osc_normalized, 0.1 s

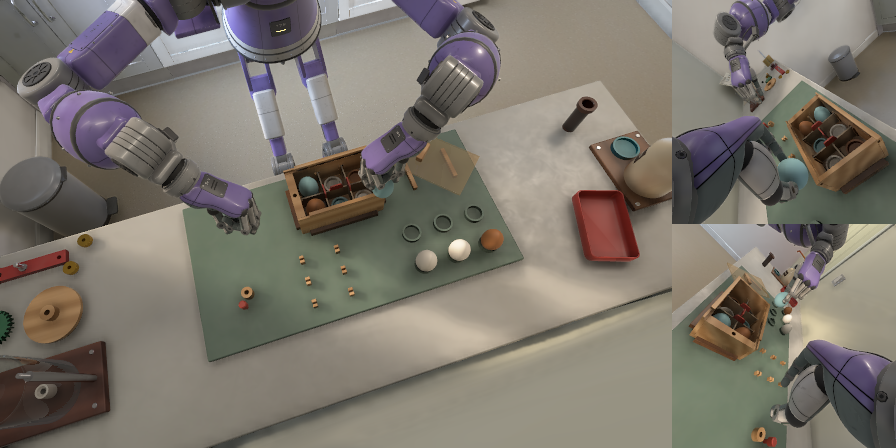R 566 -205 167, 29 -11 -95, 34 94 0, 17, tips 15 24 124, 15 69 126, 6 43 74, -10 40 66. L 558 81 166, 18 1 -98, 0 100 1, 20, tips 15 -23 124, 15 -70 125, 7 -45 63, -10 -42 56. Base. Camera 888 -88 825, -38 8 -92, 30 95 -4

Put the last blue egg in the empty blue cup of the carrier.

[0.000, 0.000, 0.000, 0.000, 0.000, 0.000, 0.64, 0.000, 0.000, 0.000, 0.000, 0.000, 0.000, 0.000, 0.000, 0.000, 0.000, 0.000, 0.000, -0.060, -0.116, -0.008, 0.000, 0.000, 0.000, 0.91, 0.000, 0.000, 0.000, 0.000, 0.000, 0.000, 0.000, 0.000, 0.000, 0.000, 0.000, 0.000, 0.000, 0.000, 0.000]
